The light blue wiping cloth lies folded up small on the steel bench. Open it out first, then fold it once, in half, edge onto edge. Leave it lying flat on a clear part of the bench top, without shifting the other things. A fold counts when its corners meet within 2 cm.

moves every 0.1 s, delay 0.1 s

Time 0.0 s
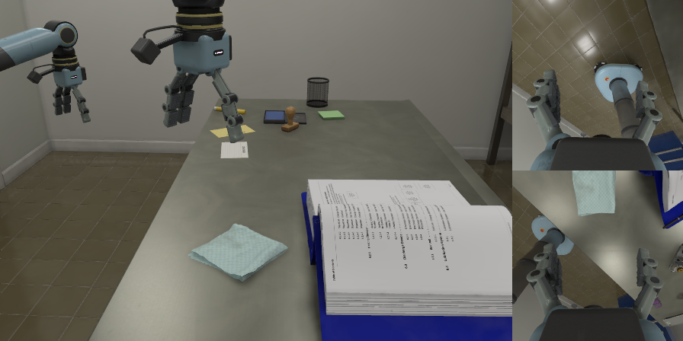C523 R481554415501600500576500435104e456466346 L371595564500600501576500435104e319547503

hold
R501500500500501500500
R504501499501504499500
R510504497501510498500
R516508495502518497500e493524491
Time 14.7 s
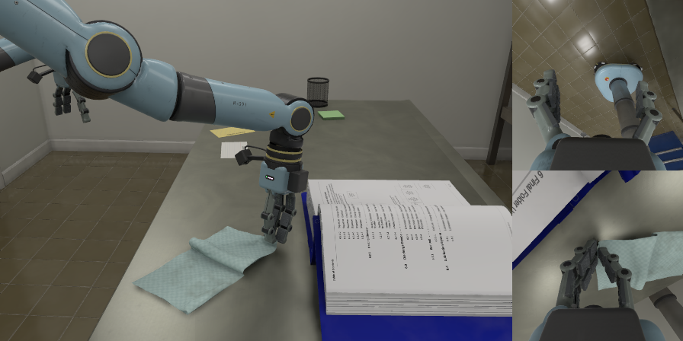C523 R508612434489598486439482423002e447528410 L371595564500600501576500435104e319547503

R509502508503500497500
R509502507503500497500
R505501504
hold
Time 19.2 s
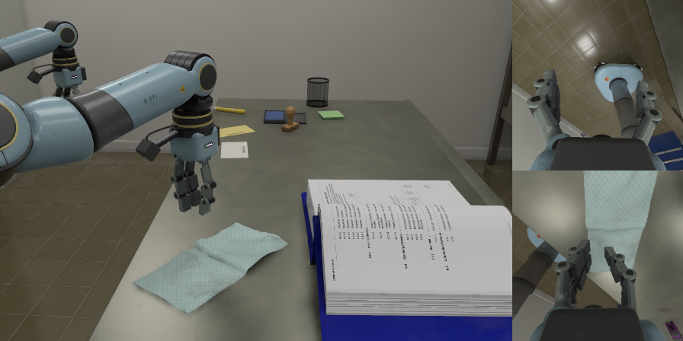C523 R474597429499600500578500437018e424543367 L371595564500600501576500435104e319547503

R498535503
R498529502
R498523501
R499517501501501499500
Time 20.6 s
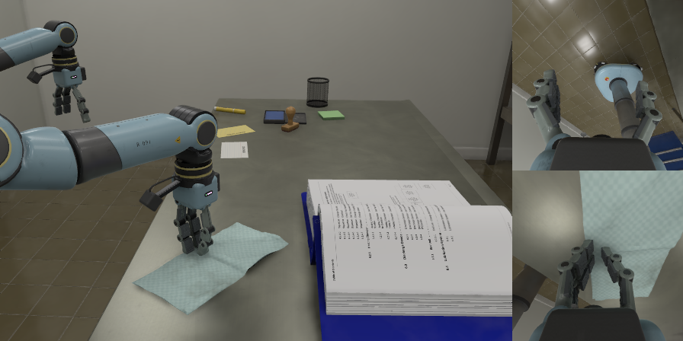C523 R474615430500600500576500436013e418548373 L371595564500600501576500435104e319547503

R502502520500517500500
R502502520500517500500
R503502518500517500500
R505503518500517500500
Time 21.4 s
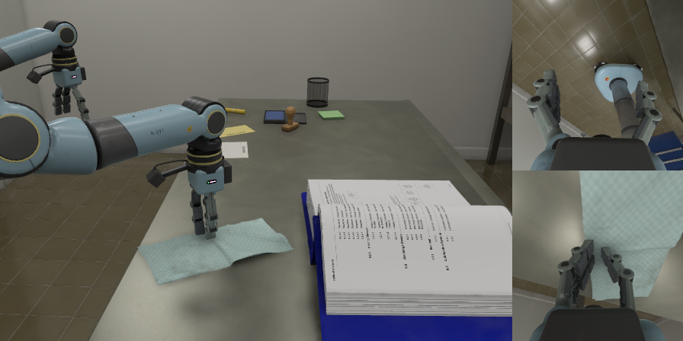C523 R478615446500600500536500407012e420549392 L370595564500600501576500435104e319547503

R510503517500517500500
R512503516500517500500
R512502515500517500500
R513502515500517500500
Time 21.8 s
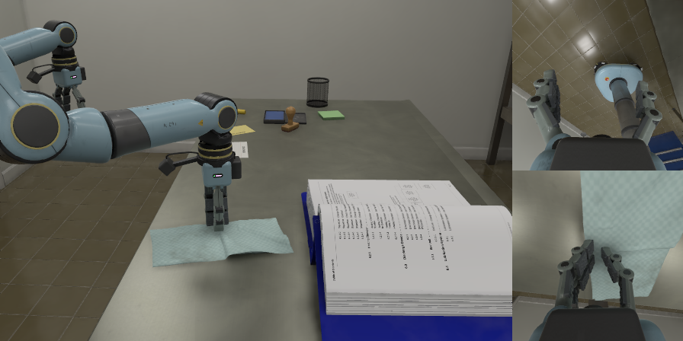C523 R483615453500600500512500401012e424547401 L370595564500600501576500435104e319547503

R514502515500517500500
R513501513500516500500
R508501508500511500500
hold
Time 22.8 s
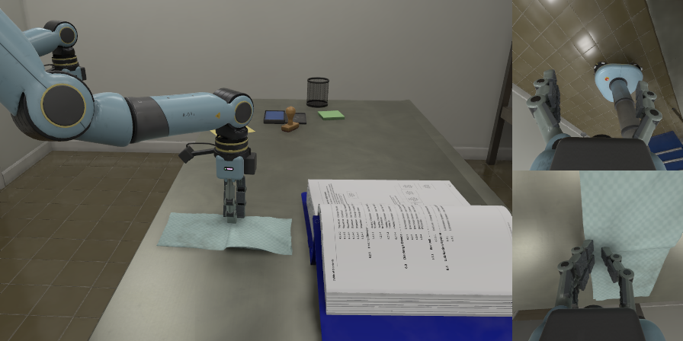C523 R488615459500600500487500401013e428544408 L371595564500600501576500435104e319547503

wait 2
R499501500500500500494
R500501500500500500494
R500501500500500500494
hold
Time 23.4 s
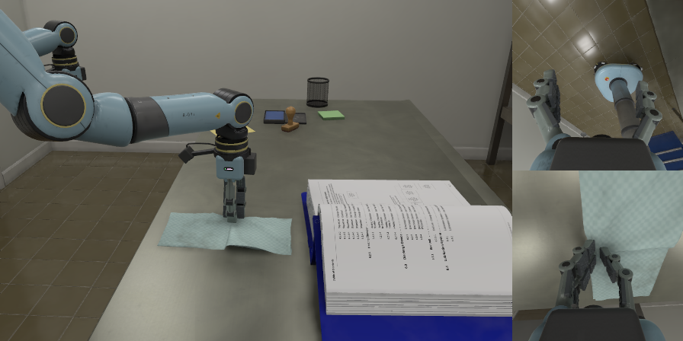C523 R488615459500600500487500401004e428543408 L371595564500600501576500435104e319547503

hold
hold
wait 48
R499494499
R499487498
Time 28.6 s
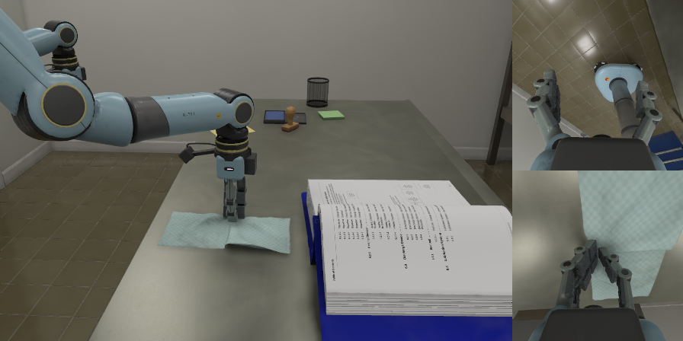C523 R488614459500600500487500401003e428544408 L371595564500600501576500435104e319547503

R500483497
R500484498
R500489499
hold
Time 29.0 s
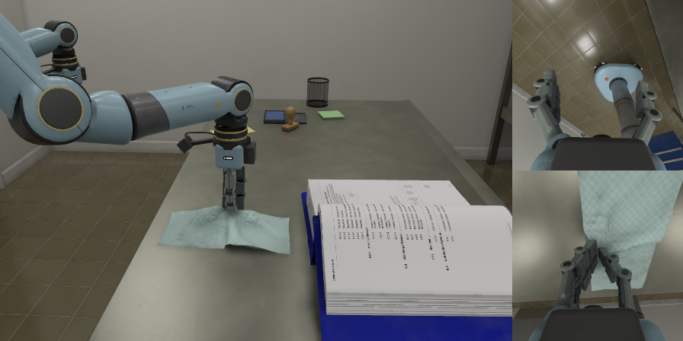C523 R488608458500600500487500401003e428544406 L371595564500600501576500435104e319547503

hold
hold
R499491494507501499500
R499483489514501498500
R498479486517501498500
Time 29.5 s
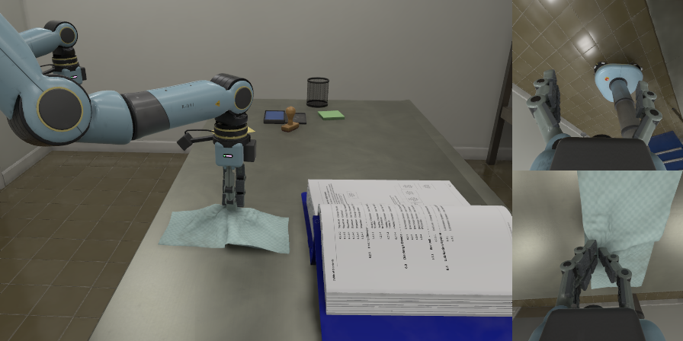C523 R488607458501600504486504401003e428545402 L371595564500600500576500435104e319547503

R498479486518501498500
R497480485518501498500
R497482483517500498500
R497484481517500498500
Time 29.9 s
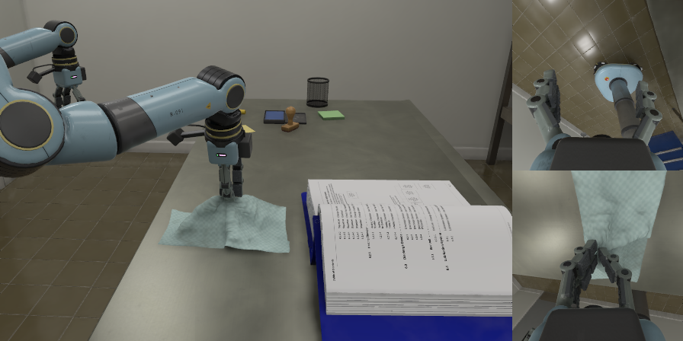C523 R487597451505595531486531406003e428542373 L371595564500600500576500435104e319547503

R496485478518500498500
R495486472518500498500
R494488466517500498500
R494492459513500498500
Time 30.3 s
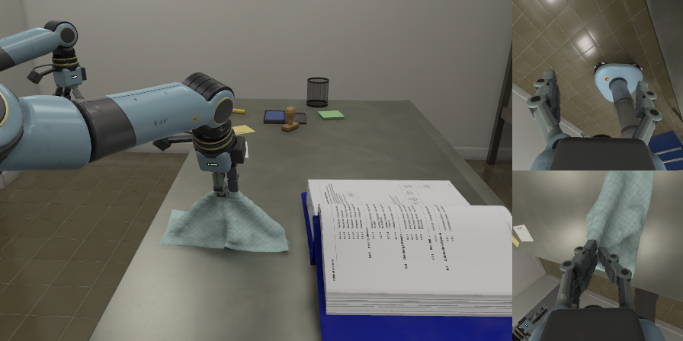C523 R486592442508586551488551415003e429532353 L371595564500600500576500435104e319547503

R493498454510500499500
R493507453504500500500
R494517454498500500500
R494526459492500501500
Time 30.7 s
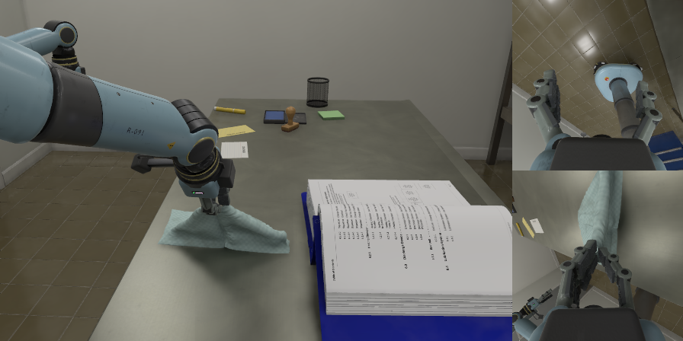C523 R483592424510578562489563423003e434508334 L371595564500600500576500435104e319547503

R495534464488500502500
R495540472485500503500
R496540479485500502500
R498525488490500501500
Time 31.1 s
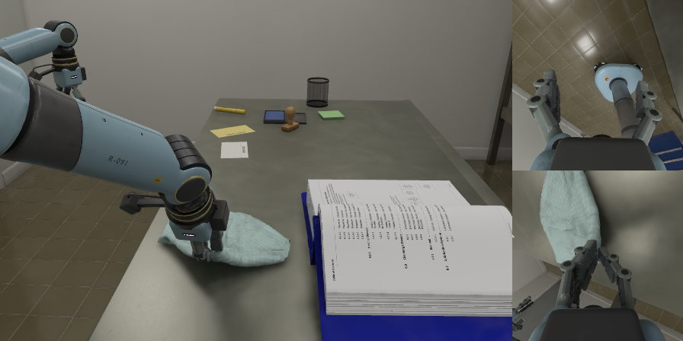C523 R480608408507588548487548413003e427516334 L371595563500600501576500435104e319547503

R499509496
hold
hold
hold
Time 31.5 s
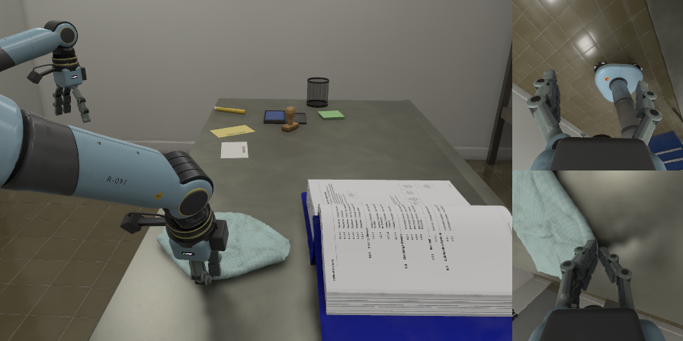C523 R480612406506590542487543411003e426519335 L371595564500600501576500435104e319547503

hold
R500499500
hold
R500499500
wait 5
R500490504492500502500
R500481508485500503500
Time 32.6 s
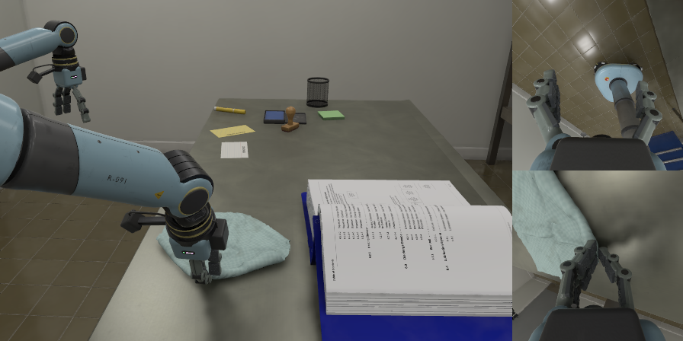C523 R480612406506591541487542410003e427518336 L371595564500600501576500435104e319547503

R502477511482500502500
R502477511481500502500
R503477513481500503500
R503477517482500503500
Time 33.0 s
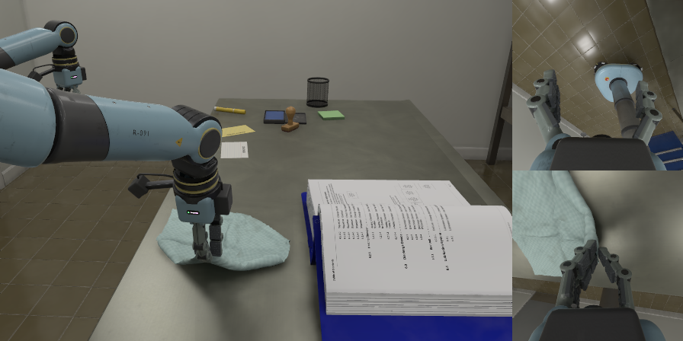C523 R481602410503599516486516402003e431524344 L371595564500600501576500435104e319547503

R503478522483500502500
R504478527485500502500
R504480531488500502500
R504482532490500502500
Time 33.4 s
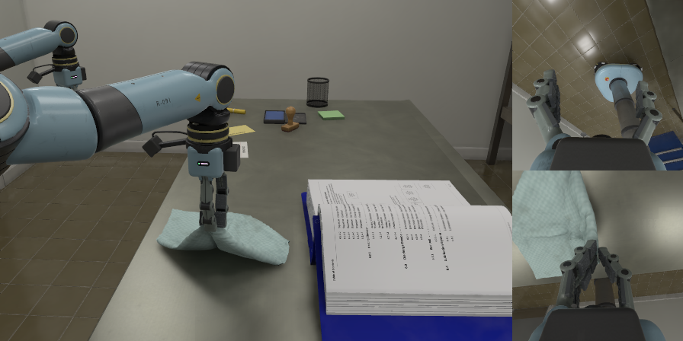C523 R482594418500600496485496401003e431535359 L371595564500600501576500435104e319547503

R502489521
R500496508
R499500500
hold
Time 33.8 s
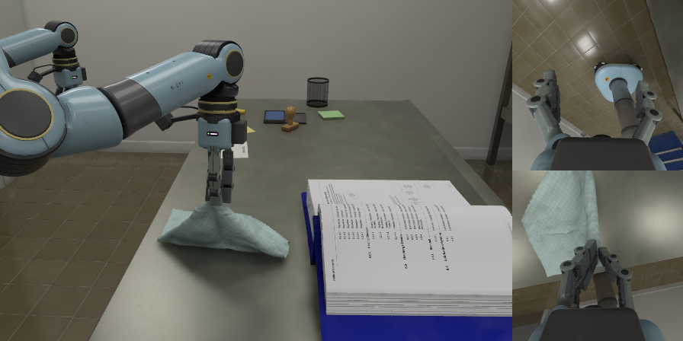C523 R484589427498599487485486402003e431541375 L371595564500600501576500435104e319547503

hold
hold
R499500500
R499500500
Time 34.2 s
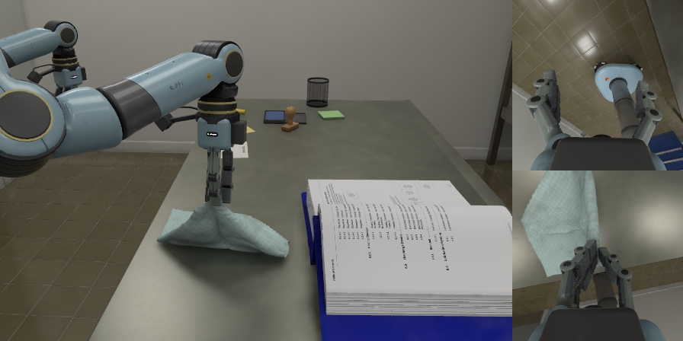C523 R484589427498599487485487402003e431541375 L371595564500600501576500435104e319547503

R499500500
hold
hold
hold
R499505490506500499500
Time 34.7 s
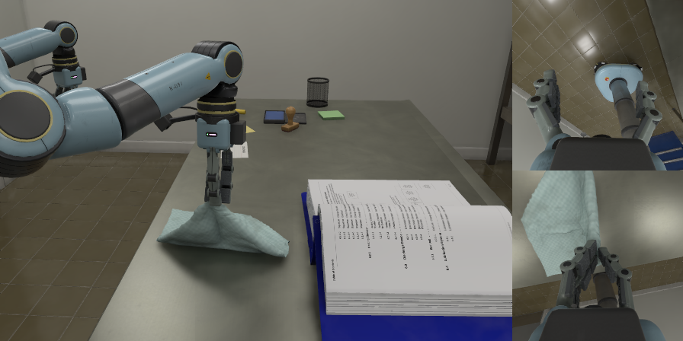C523 R483589427498599487485487402003e431541375 L371595564500600501576500435104e319547503

R498509481513500498500
R496510476517500497500
R496510477519500497500
R495514479519500498500
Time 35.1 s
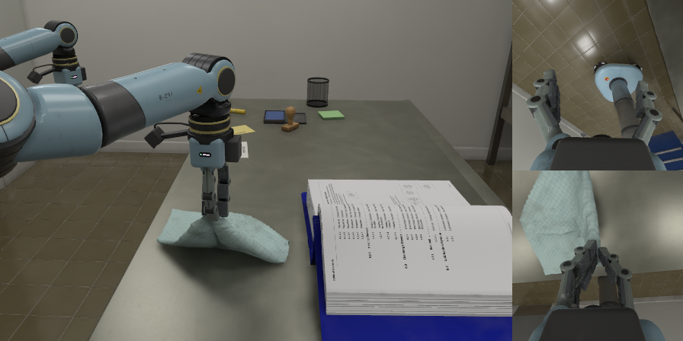C523 R482593419501600505485505401003e432533358 L371595563500600500576500435104e319547503

R496518479518500498500
R496522479516500498500
R497526479514500498500
R498531481511500498500
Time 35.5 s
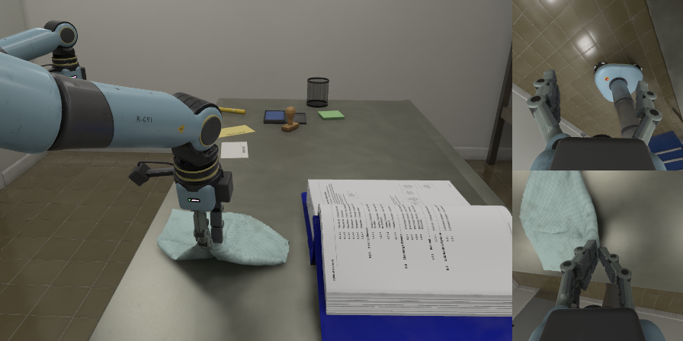C523 R481602411504596528486529405003e432517338 L371595564500600500576500435104e319547503

R498533484507500499500
R498522490
R499508496501500499500
hold
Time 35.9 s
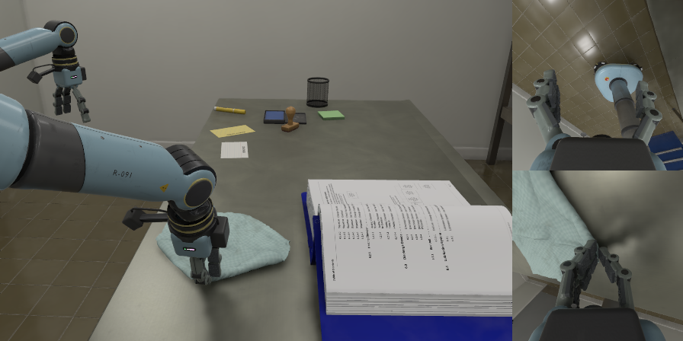C523 R480613405506593537487538408003e426520336 L371595564500600501576500435104e319547503

hold
hold
hold
R500499500
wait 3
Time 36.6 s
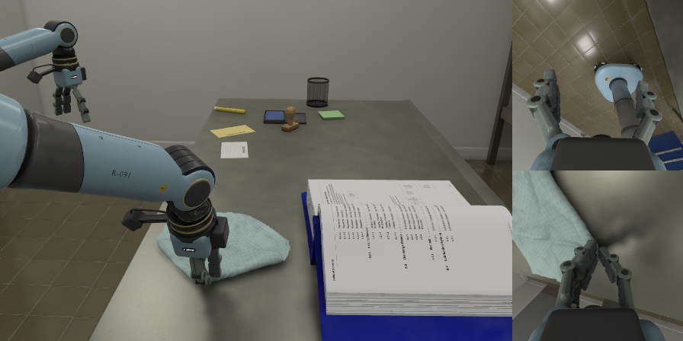C523 R480613405506593537487538408003e426520336 L371595564500600501576500435104e319547503

hold
R500499500500500500523
hold
hold
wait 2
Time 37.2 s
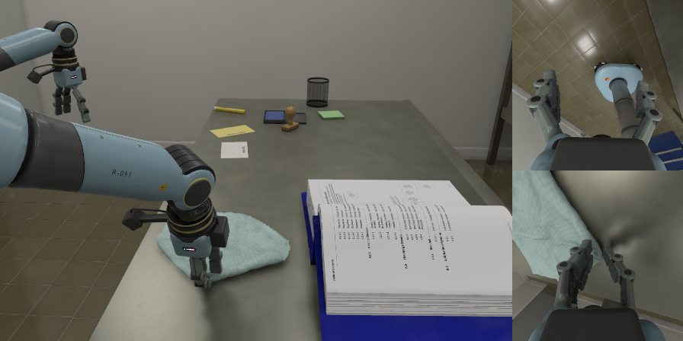C523 R480612405506593537487537408024e426520336 L371595564500600501576500435104e319547503

hold
R499495495
R498487489
R498480486500501500500
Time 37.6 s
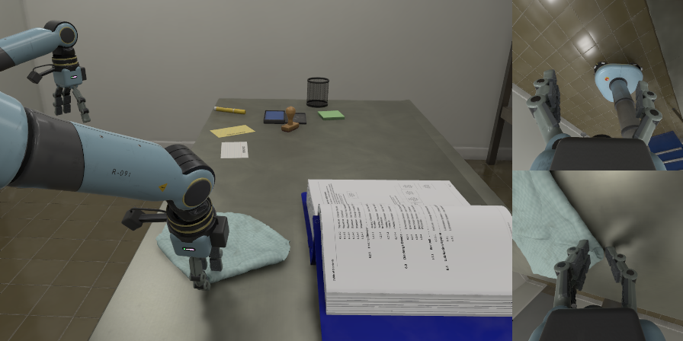C523 R480612405506593537487538408026e427518335 L371595564500600501576500435104e319547503

R499475489500502501500
R499476497498504502500
R499480508496507503500
R499486516495510503500
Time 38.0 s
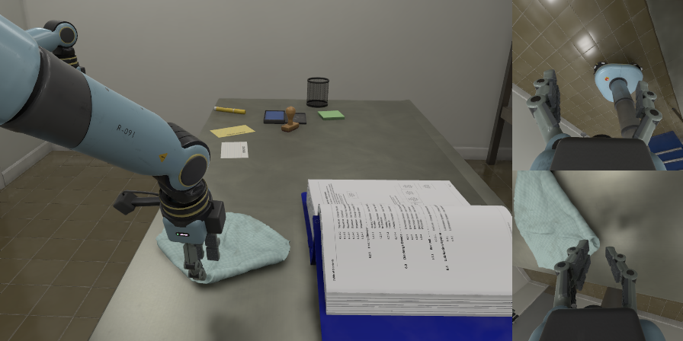C523 R479602400506593536483536408026e436500331 L371595563500600501576500435104e319547503

R500491520494513503500
R501494521494515504500
R501495522494515504500
R501495523493515504500
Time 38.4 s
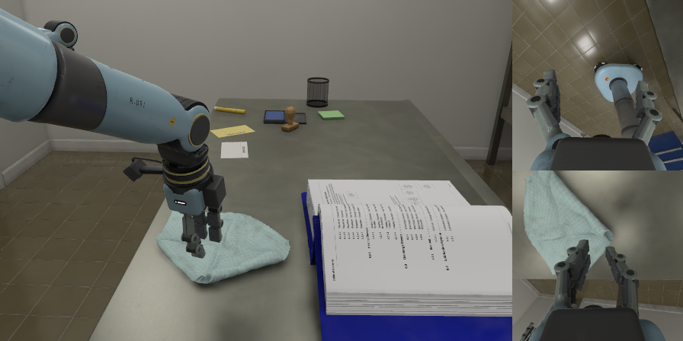C523 R480598409507596526462526411026e434511336 L371595564500600501576500435104e319547503

R501495523493515504500
R500495523493515503500
R500495522493515503500
R500495522493515504500
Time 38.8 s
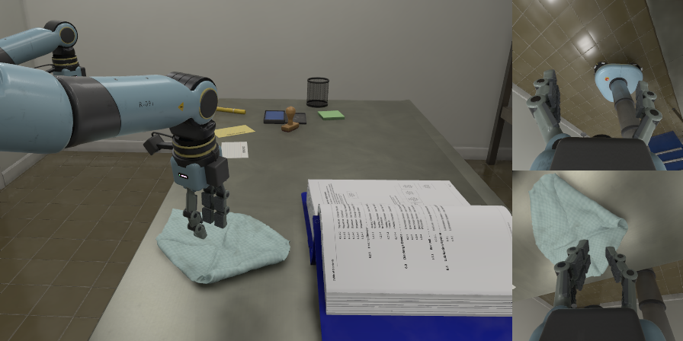C523 R480596418506599516444516419026e431525345 L371595564500600501576500435104e319547503

R500495522494515504500
R500494523494515504500
R500494523493515504500
R499495518494511503500
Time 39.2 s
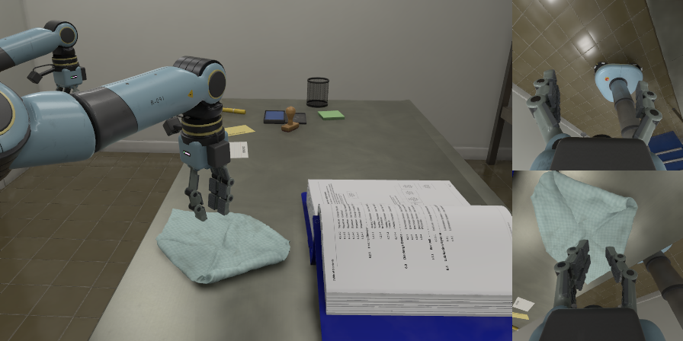C523 R480593429502600504425504434026e429540367 L371595564500600501576500435104e319547503

R499498509497505501500
hold
hold
hold
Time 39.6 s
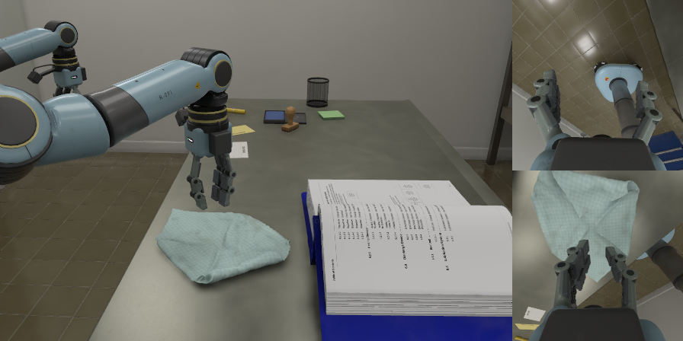C523 R480592432500600500420500440026e428541371 L371595564500600501576500435104e319547503

hold
R499516499500500500508
R498532498500499500500
R497536497
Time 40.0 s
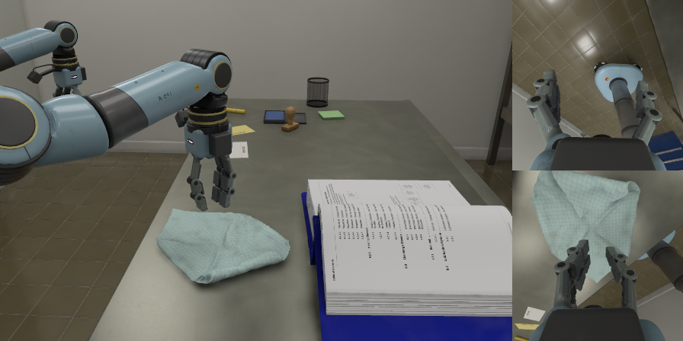C523 R480595432500600500420500440029e428542372 L371595564500600501576500435104e319547503

R498531498
R499525499
R499520500
R500516500
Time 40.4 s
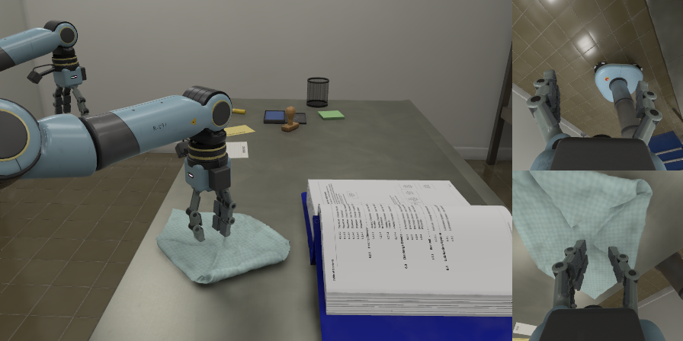C523 R480609431500600500421500439034e423545375 L371595564500600501576500435104e319547503

R500515499
R500509499
R499503500500499500500
hold
